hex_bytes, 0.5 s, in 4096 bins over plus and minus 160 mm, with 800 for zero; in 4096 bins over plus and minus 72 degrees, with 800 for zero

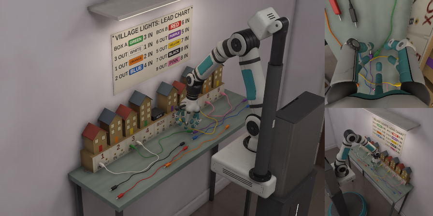R 140 1308 2098, -12 99 -1, 18 4 98, 50, tips 0 -33 146, 31 -10 146, 20 27 147, -19 27 146, -32 -10 146. Base. Camera 2229, 1 50 86, 100 -1 0

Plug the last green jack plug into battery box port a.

82A81592D800800800BAC8008207F37CD8067EF7D97D77F28127D67F282A8107F2800800800
